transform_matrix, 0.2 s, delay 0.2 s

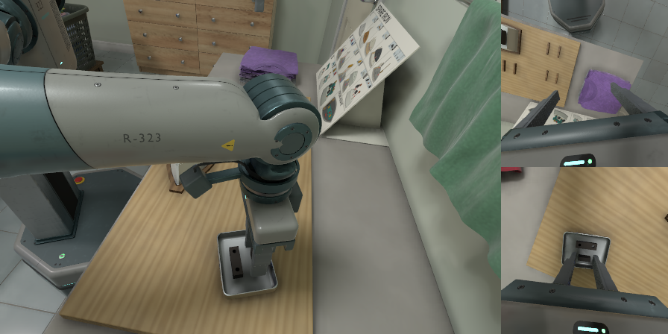R 489 -673 43, 0 0 -100, 10 100 0, 40. L 661 -14 263, 0 0 -100, 0 100 0, 128. Base. Camera 394 -882 448, 24 69 -68, 96 -28 6
right matrix: -0.995 0.099 0.000 0.489 0.099 0.995 -0.001 -0.673 0.000 -0.001 -1.000 0.043; gripper: 0.040
left matrix: -1.000 0.000 -0.002 0.661 0.000 1.000 0.002 -0.014 0.002 0.002 -1.000 0.263; gripper: 0.128
base: 0.000 0.000 0.000

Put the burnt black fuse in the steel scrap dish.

right matrix: -0.995 0.100 0.001 0.489 0.100 0.995 -0.001 -0.673 -0.001 -0.001 -1.000 0.071
left matrix: -1.000 0.000 -0.004 0.660 0.000 1.000 0.002 -0.014 0.004 0.002 -1.000 0.263
